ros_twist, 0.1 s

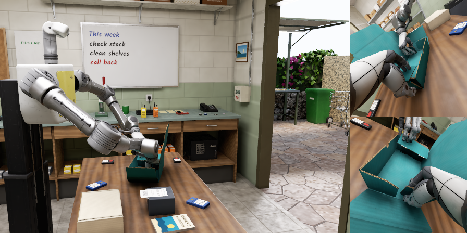R 521 43 17, -12 -2 -99, 20 98 -5, 0, tips 17 39 134, 25 52 134, 6 52 133, -11 53 130. L 431 272 77, 13 -21 -97, -50 83 -24, 59, tips 13 -14 134, 25 -88 136, 7 -91 135, -11 -89 132. Base. Camera 690 -1428 619, -2 98 -17, 100 2 0

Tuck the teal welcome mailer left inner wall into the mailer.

right_twist: {linear: {x: 0.000, y: 0.000, z: 0.000}, angular: {x: 0.00, y: 0.00, z: 0.00}}
right_gripper: {position: 0.000}
right_thumb: {thumb_x: 0.000, thumb_y: 0.000, thumb_z: 0.000}
right_index: {index_x: 0.000, index_y: 0.000, index_z: 0.000}
right_middle: {middle_x: 0.000, middle_y: 0.000, middle_z: 0.000}
right_ring: {ring_x: 0.000, ring_y: 0.000, ring_z: 0.000}
left_twist: {linear: {x: 0.061, y: -0.012, z: -0.008}, angular: {x: 0.11, y: 0.01, z: -0.14}}
left_gripper: {position: 0.057}
left_thumb: {thumb_x: 0.000, thumb_y: 0.000, thumb_z: 0.000}
left_index: {index_x: 0.000, index_y: 0.000, index_z: 0.000}
left_middle: {middle_x: 0.004, middle_y: 0.013, middle_z: 0.003}
left_ring: {ring_x: 0.000, ring_y: 0.000, ring_z: 0.000}
cmd_vel: {linear: {x: 0.000, y: 0.000}, angular: {z: 0.00}}
